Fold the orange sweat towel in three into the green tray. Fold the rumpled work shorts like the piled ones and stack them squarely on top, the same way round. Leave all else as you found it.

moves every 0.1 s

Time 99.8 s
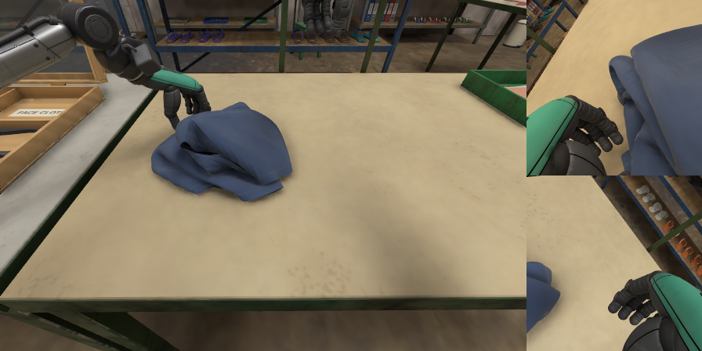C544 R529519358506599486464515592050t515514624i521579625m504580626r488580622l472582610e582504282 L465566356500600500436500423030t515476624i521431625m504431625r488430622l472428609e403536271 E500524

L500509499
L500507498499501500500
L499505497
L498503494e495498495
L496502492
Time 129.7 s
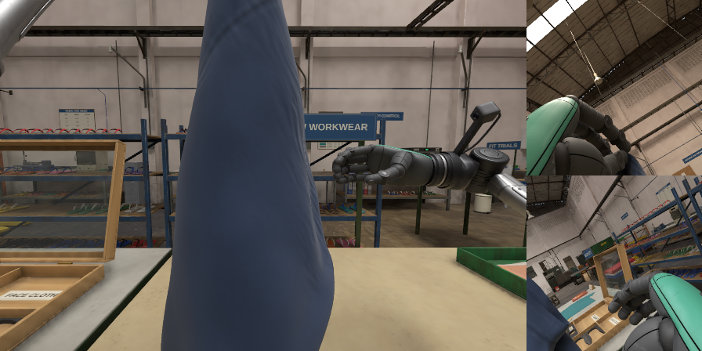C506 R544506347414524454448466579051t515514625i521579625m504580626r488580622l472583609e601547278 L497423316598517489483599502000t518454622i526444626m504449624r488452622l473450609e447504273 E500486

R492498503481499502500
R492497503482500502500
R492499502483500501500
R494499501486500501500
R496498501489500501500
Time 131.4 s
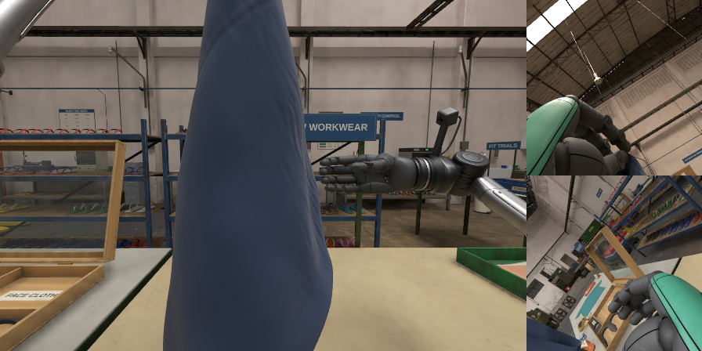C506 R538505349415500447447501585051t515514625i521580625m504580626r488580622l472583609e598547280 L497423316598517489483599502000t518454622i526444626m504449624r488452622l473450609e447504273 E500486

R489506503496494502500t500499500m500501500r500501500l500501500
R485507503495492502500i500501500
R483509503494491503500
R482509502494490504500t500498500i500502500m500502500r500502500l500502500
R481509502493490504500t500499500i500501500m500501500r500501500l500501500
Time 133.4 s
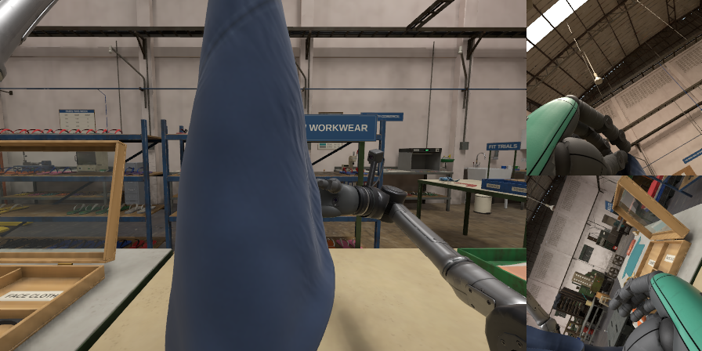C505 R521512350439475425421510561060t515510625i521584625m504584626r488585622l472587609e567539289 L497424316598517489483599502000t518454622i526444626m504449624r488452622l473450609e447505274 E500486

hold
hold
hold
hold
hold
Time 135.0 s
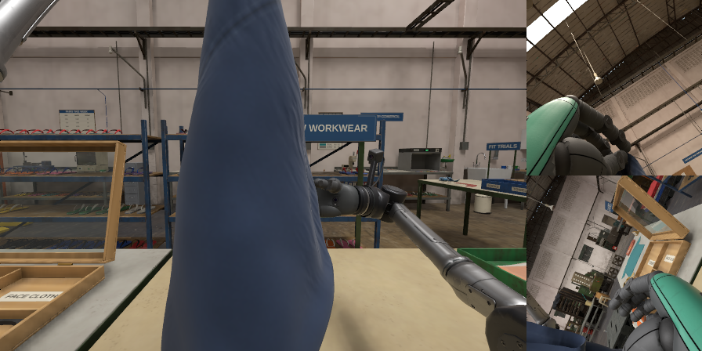C505 R521512350439475425421510561060t515509625i521584625m504585626r488585622l472587609e567539289 L497424316598517489483599502000t518454622i526444626m504449624r488452622l473450609e447505274 E500486

hold
hold
hold
hold
hold
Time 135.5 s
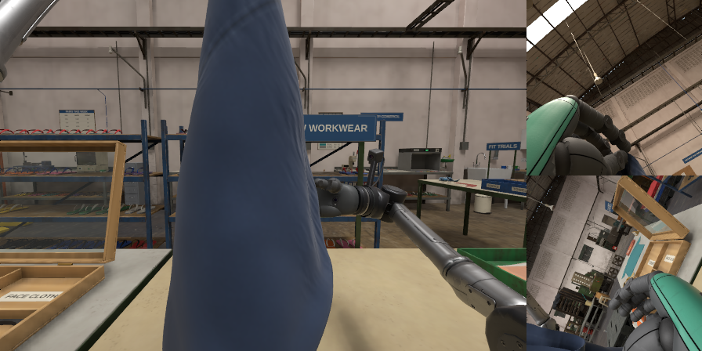C505 R521512350439475425421510561060t515509625i521584625m504585626r488585622l472587609e567539289 L497424316598517489483599502000t518454622i526444626m504449624r488452622l473450609e447505274 E500486

hold
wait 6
R498500499500499500500t500499500i500501500m500501500r500501500l500501500e500505500
R497501497499498501500e501512502
R494503497498498501500e501517502
R493502496498498501500t500499500i500501500e500517501
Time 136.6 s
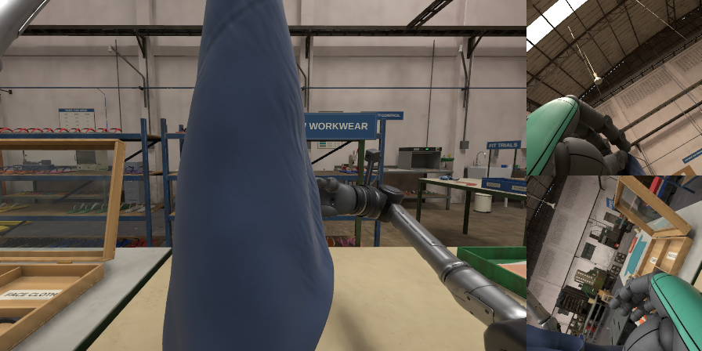C506 R520512349441473424420510559061t515509625i521585625m504585626r488586622l472588609e567542289 L497423316598517489483599502000t518454622i526444626m504449624r488452622l473450609e447504273 E500486

R490503493497497501500
R489503492496496501500t500499500m500501500r500501500
R488504492495495501500
R488503492495494501500t500499500i500501500l500501500
R488502492495494501500
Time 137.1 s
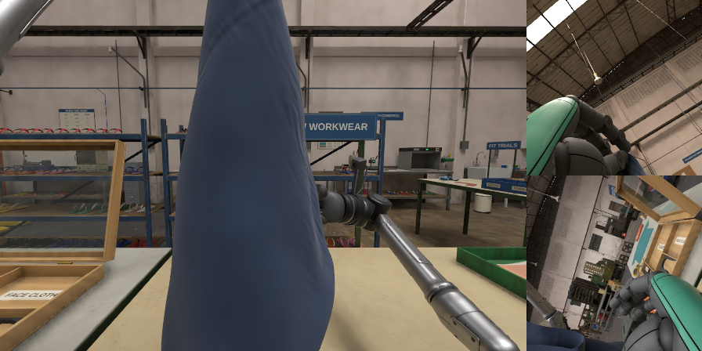C506 R514514345448467422415513551063t515508625i521586625m504586625r488587622l472589609e565551289 L497423316598517489483599502000t518454622i526444626m504449624r488452622l473450609e447504273 E500486

R489500491495494501500
R490499492496494500500
R490498492496494500500t500499500m500501500r500501500l501500500
R491497492496494500500
R492497492496493500500i500501500
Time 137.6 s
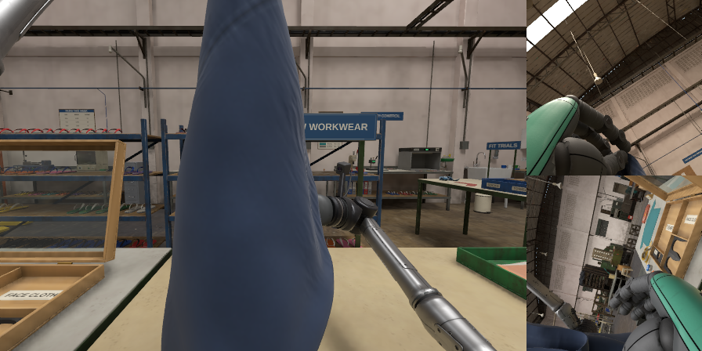C506 R510514341456460419410516541065t515507625i521586625m504587625r488587622l473589609e562553289 L497423316598517489483599502000t518454622i526444626m504449624r488452622l473450609e447504273 E500486

R493495492497493500500
R494494492497494500500
R497494491497496501500
R500493489498497501500r500499500
R504490488t501504500i500498500m500499500
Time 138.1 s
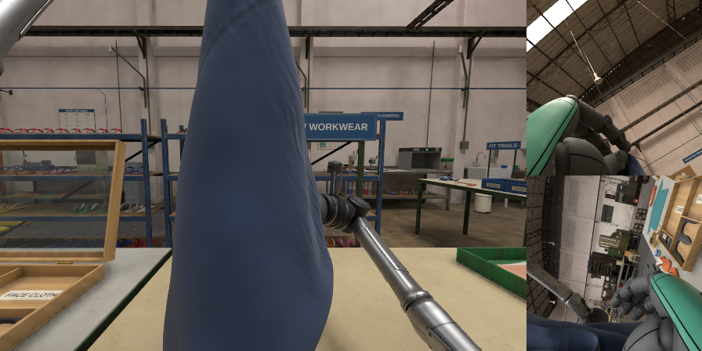C506 R508511337463456418407517532065t515507625i521587625m504587625r488587622l473589609e560555289 L497423316598517489483599502000t518454622i526444626m504449624r488452622l473450609e447504273 E500486

R506487487t500501500l500499500e512513498
R508486487t500504500i500497500m500498500r500495500l500494500e514511498
R509486487t500499500i500499500m500499500r500499500l500499500
R509487489
R508488491i500501500
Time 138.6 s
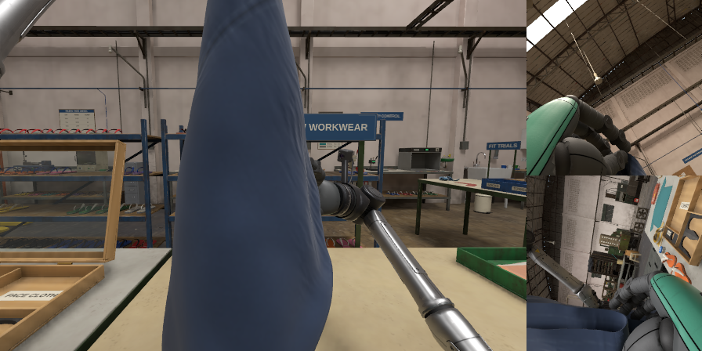C506 R512504331463457418407517532062t515509625i521585625m504586625r488585622l473588609e565561288 L497423316598517489483599502000t518454622i526444626m504449624r488452622l473450609e447504273 E500486

R506491493
R504494495
R502496497
hold
hold
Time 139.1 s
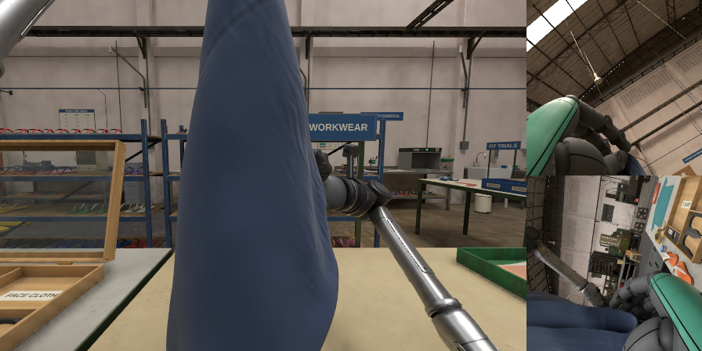C506 R514502330463456418407517532062t515508625i521585625m504586625r488586622l473588609e566562288 L497423316598517489483599502000t518454622i526444626m504449624r488452622l473450609e447504273 E500486

hold
hold
hold
hold
Rt500503500i500496500m500496500r500496500l500496500
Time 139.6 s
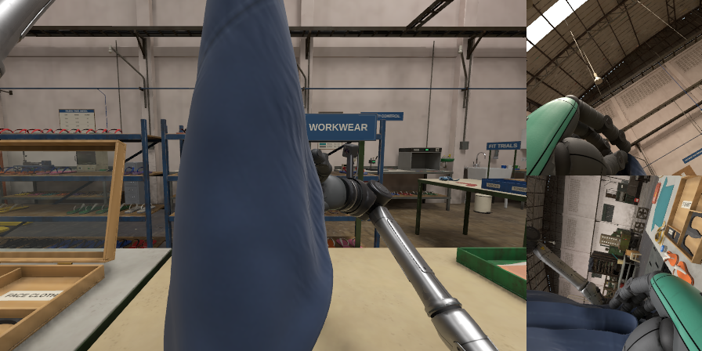C506 R514502330463456418407517532062t515508625i521585625m504585625r488585622l473588609e566562288 L497423316598517489483599502000t518454622i526444626m504449624r488452622l473450609e447504273 E500486

Rt500504500
hold
Rt500505500i500497500r500495500l500495500
Rt500500499i500499500r500500499l500500501
Rt500500499r500501500l500501500
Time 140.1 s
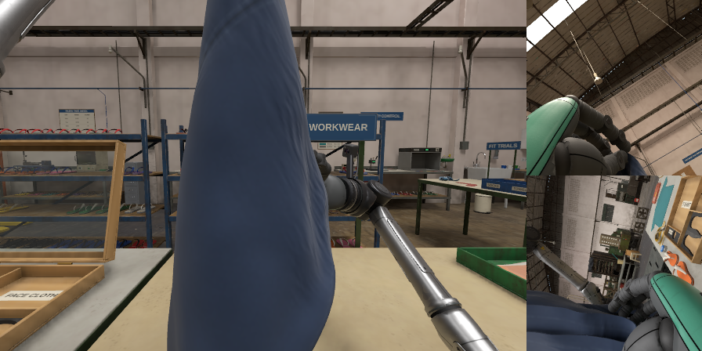C506 R514502330463456418407517532053t515513624i521581625m504582626r488580621l473583610e566562288 L497423316598517489483599502000t518454622i526444626m504449624r488452622l473450609e447504273 E500486

Rt500503500i500497500m500496500r500498500l500498500
Rt500507500m500498500r500494500l500494500
Rt500501501i500499500r500499500l500499500
Rt500504500i500497500m500498500r500497500l500497500
Rt500509499i500494499m500496499r500495500l500495500
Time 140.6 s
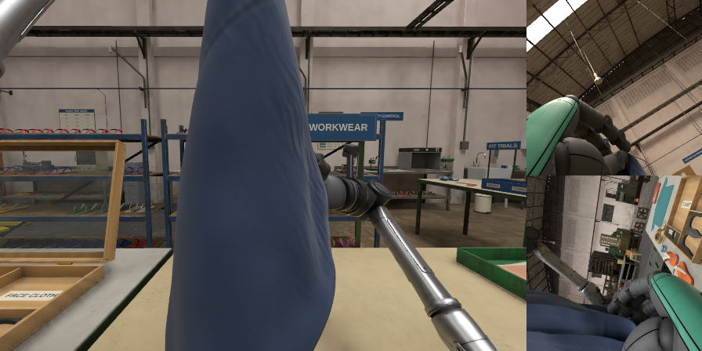C506 R514502330463456418407517532047t515516625i521578625m504579626r488578622l473579609e566562288 L497423316598517489483599502000t518454622i526444626m504449624r488452622l473450609e447504273 E500486

Rt501513498i500493499m500495499
Rt501518496i500490498m500493498r500495500l500495500
Rt502520495i499488498m500492499r500495500l500496500
Rt502522492i499486497m500491498r500495500l500496500
Rt501516495i500489498m500492499r500495500l500495500
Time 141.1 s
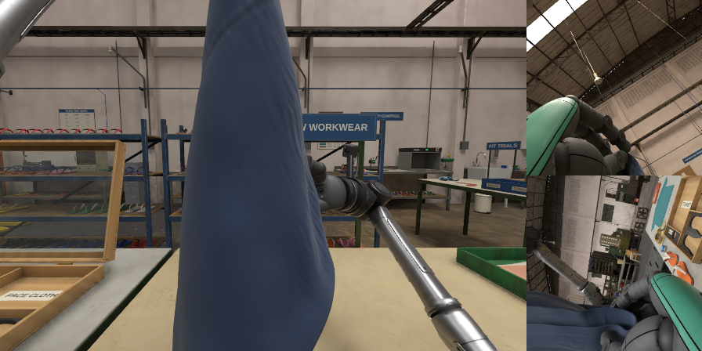C506 R514502330463456418407517532006t517543618i520562623m504567623r488568622l473571609e566562288 L497423316598517489483599502000t518454622i526444626m504449624r488452622l473450609e447504273 E500486

Rt501515494i500488497m500492499r500495500l500495500
Ri500490498m500494500r500495500l500494500
Rt501512495i499488497m500493499r500495500l500494500
Ri499487496r500495500
Rt501514493i500486495m500493498r500496500l500496500
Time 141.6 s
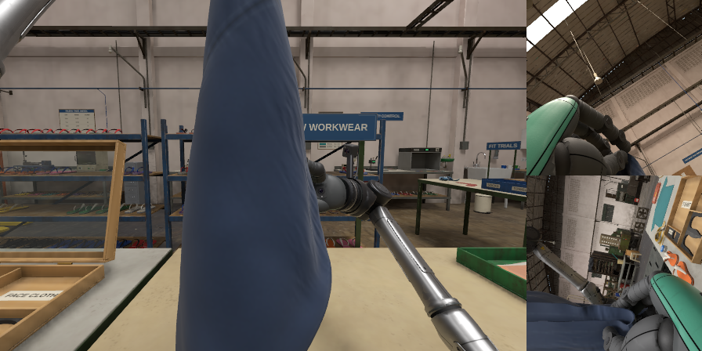C506 R514502330463456418407517532001t517545619i520561624m504561624r488560622l472562609e566562288 L497423316598517489483599502000t518454622i526444626m504449624r488452622l473450609e447504273 E500486

Rt501515493i500485495r500496500l500497500
Rm501493498
Rt501516493l500498500
Rt501517492i499484494m501492498r500498500l500498500
Rl500498500
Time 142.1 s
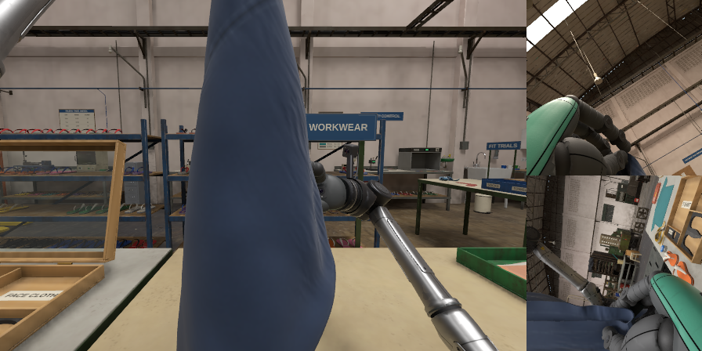C506 R514502330463456418407517532000t517545620i521561625m505559625r488557622l472559609e566562288 L497423316598517489483599502000t518454622i526444626m504449624r488452622l473450609e447504273 E500486

Rt501518492i499483494m500492497r500498500l500498500
hold
Rt501519491i499482493m500492497r500498500l500498500
Ri499481493
Rt501519490m500493497r500498500l500498500
